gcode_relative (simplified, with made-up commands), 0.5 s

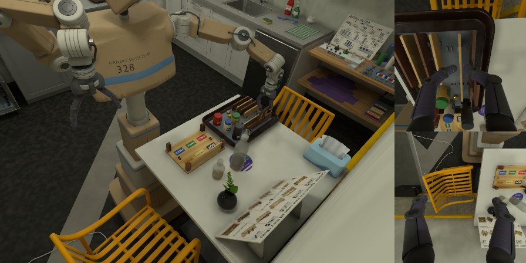R 337 -277 1406, 0 0 -100, 0 100 0, 126, tips 0 -74 146, 0 74 147. L 397 600 1050, 0 0 -100, 100 5 0, 12, tips 0 15 146, 0 -14 146. Base. Camera 971 -417 1947, -51 47 -72, 62 78 6

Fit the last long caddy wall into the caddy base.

T1 G91 G1 X-0.1 Y-0.4 Z-0.1
T2 G91 G1 X-0.1 Y-0.4 Z-1.8 A0.0 B0.0 C0.0 S11.7
